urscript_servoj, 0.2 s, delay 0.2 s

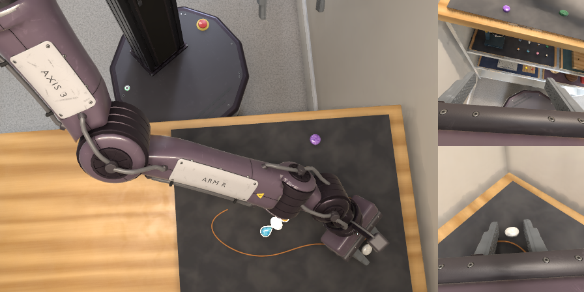R joints 44 12 -65 52 -2 -33 -119, 721 -51 43, 77 11 -63, 15 -99 0, 39. L joints -64 8 11 141 -38 -29 -169, 258 150 108, 55 -40 -73, -53 -85 7, 110. Torso joints 829. Base. Camera 433 -218 840, -9 10 -99, 67 74 2
servoj([0.7673, 0.2046, -1.1325, 0.9092, -0.0344, -0.5724, -2.0752]) # right
rq_move(164) # right
servoj([-1.1221, 0.1452, 0.1937, 2.4687, -0.6661, -0.5081, -2.9505]) # left
rq_move(0) # left
set_torso([0.829])
set_base([0.000, 0.000, 0.0000])

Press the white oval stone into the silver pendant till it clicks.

servoj([0.7762, 0.1681, -1.1453, 0.8233, -0.0249, -0.5172, -2.0786]) # right
servoj([-1.1233, 0.1447, 0.1936, 2.4690, -0.6654, -0.5074, -2.9518]) # left
set_base([0.000, 0.000, -0.0001])
